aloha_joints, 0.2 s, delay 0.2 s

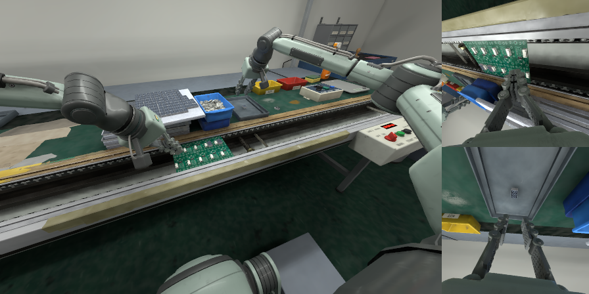R joints 91 56 -80 82 71 -70 37, 742 -375 854, 59 -3 -80, 15 99 7, 30. L joints 118 33 -116 121 82 -42 99, 509 -32 800, 35 -45 -82, 0 88 -48, 0. Torso joints 217. Camera 147 -32 1087, 71 -28 -64, -37 -93 0
[2.055, 0.584, -2.016, 2.119, 1.433, -0.727, 1.728, 0.00, 1.596, 0.984, -1.395, 1.439, 1.244, -1.213, 0.652, 0.26, 0.217]

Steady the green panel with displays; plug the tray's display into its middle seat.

[2.055, 0.584, -2.016, 2.119, 1.433, -0.726, 1.727, 0.00, 1.615, 0.917, -1.408, 1.312, 1.360, -1.393, 0.463, 0.26, 0.217]
